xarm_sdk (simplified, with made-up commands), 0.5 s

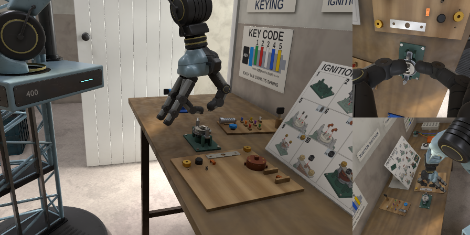R 594 176 125, 19 6 -98, -63 -76 -17, 12, tips 0 -19 158, 30 123 159, 0 16 160, -30 123 159. Camera 887 -555 376, -44 83 -33, 88 48 3
arm.set_servo_cartesian([593.9, 176.1, 124.8, -170.2, -5.8, -40.9])
arm.set_gripper_position(66)
arm.move_thumb(0.0, -19.0, 157.7)
arm.move_index(30.3, 122.7, 158.8)
arm.move_middle(0.0, 16.2, 160.5)
arm.move_ring(-30.3, 122.6, 159.0)

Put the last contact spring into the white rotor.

arm.set_servo_cartesian([638.7, 86.8, 97.2, -174.2, -5.9, -34.5])
arm.move_thumb(0.0, -19.1, 157.8)
arm.move_index(30.3, 125.3, 156.4)
arm.move_middle(0.0, 16.4, 160.4)
arm.move_ring(-30.3, 125.1, 157.1)
